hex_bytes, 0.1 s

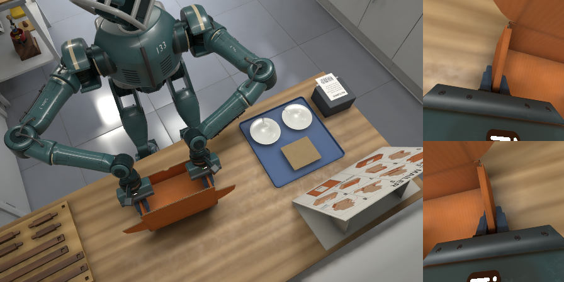R -261 1096 294, 19 87 -45, -92 0 -40, 13. L -39 1098 383, 19 87 -45, -92 0 -40, 9. Base. Camera 1121, -3 89 46, 100 3 0

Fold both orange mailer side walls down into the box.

800800800800800800E157F480080F7F67F87FBE08800800800
